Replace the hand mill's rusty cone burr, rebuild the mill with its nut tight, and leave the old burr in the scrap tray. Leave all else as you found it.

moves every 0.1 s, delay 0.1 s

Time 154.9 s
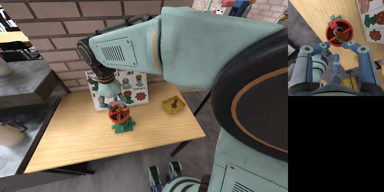C549 R468590317500600500576500565037t500474646i523513647m478514647e534513264

R506482461
R505488467
R504492477
R502497488
hold
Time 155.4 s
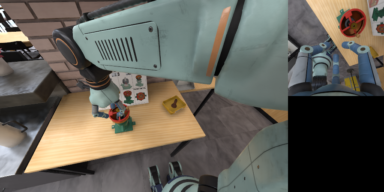C549 R470582300500600500576500565036t500474646i523513647m477513647e544508255

hold
hold
hold
hold
hold
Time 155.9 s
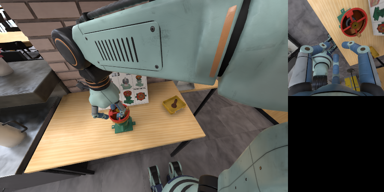C549 R470582300500600500576500566036t500474646i523513647m477513647e544508255

hold
hold
hold
hold
hold
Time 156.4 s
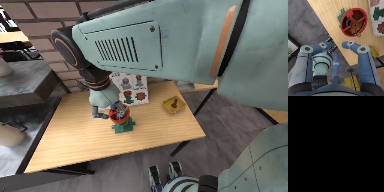C549 R470582300500600500576500566036t500474646i523513647m477513647e544508255

done
